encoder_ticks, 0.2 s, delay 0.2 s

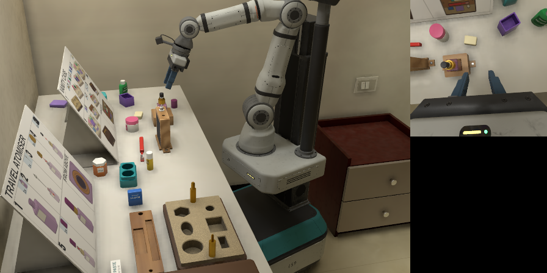R joints 28 -19 123 3 55 -8, 378 -157 121, 35 -13 -93, -36 -93 0, 42. Torso joints 200. Camera 1155 1300 763, -48 -74 -47, -84 54 1
2364,1830,3447,2084,2671,1958,42,200

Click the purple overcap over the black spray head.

2446,1825,3550,2048,2574,2044,42,200
